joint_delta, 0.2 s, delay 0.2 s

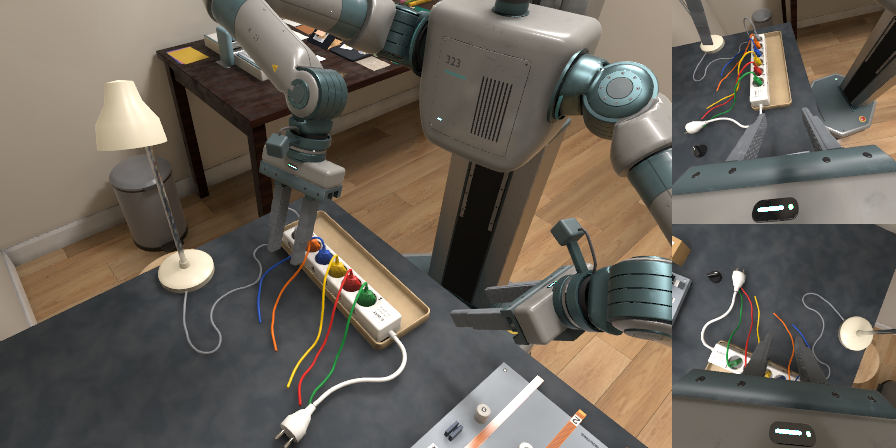R joints 117 22 -113 113 88 -67 -95, 607 -47 165, 35 4 -94, 10 -100 0, 40. L joints 45 54 -24 115 -69 97 -47, 482 243 151, -13 -66 -74, -98 20 0, 66. Torso joints 601. Camera 954 383 708, -55 -51 -66, -68 73 0

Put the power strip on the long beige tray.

R566504537590555463583500 L501500499499500501500500
